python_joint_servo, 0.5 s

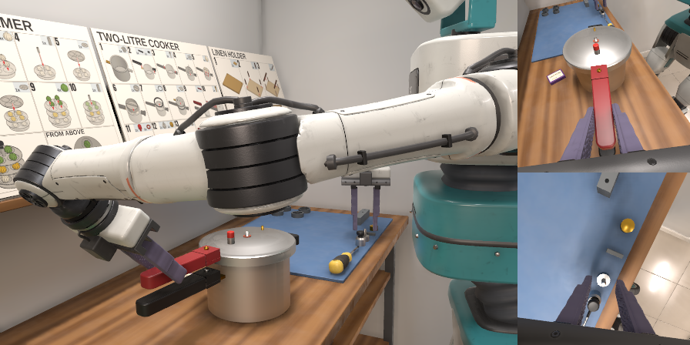R joints 90 112 -109 128 78 -75 -75, 233 -469 52, 0 0 -100, -100 -5 0, 42. L joints 82 39 -89 61 -49 85 -94, 520 160 141, -25 -66 -71, -94 35 0, 30. Torso joints 373. Base. Camera 194 789 412, 26 -95 -16, -97 -26 -3
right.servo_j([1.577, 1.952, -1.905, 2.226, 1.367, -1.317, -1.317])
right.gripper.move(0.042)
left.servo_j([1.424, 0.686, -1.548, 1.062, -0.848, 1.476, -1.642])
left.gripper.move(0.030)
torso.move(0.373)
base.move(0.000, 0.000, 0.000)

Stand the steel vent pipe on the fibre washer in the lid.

right.servo_j([1.540, 1.916, -1.975, 2.195, 1.317, -1.217, -1.295])
left.servo_j([1.425, 0.687, -1.548, 1.063, -0.847, 1.477, -1.641])
left.gripper.move(0.000)
